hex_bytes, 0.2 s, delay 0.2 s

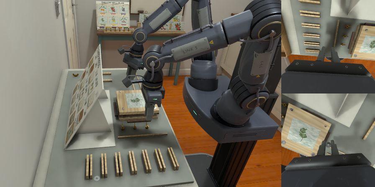R -19 538 984, -17 97 -14, -64 0 77, 17. L 62 496 645, -1 100 0, -18 0 98, 20. Base. Camera 656, 4 53 85, 100 -7 0

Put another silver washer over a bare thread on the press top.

8E7800837800800800FFF800800800800800800D1D800800800
